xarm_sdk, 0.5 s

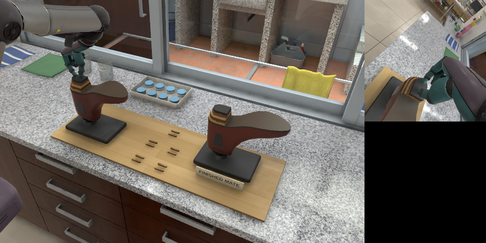R 574 -3 235, 0 0 -100, 12 99 0, 3, tips 15 33 124, 16 59 125, 6 44 74, -10 40 66, -22 39 59. Base. Camera -237 -674 785, 75 26 -61, 33 -94 0
arm.set_servo_cartesian([574.1, -3.4, 235.3, 179.9, 0.1, 173.3])
arm.set_gripper_position(29)
arm.move_thumb(14.9, 33.2, 124.4)
arm.move_index(15.7, 59.2, 125.3)
arm.move_middle(6.2, 43.6, 74.1)
arm.move_ring(-9.9, 39.8, 66.1)
arm.move_little(-21.6, 38.9, 59.3)
base.move(0.0, 0.0, 0.0)

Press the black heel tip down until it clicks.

arm.set_servo_cartesian([573.6, -4.1, 220.5, 180.0, 0.0, 173.4])
arm.set_gripper_position(34)
arm.move_thumb(14.9, 33.2, 124.9)
arm.move_index(15.8, 61.3, 125.2)
arm.move_middle(6.2, 43.4, 74.6)
arm.move_ring(-10.1, 39.9, 66.0)
arm.move_little(-21.2, 39.0, 59.6)
base.move(-0.1, -0.2, 0.0)
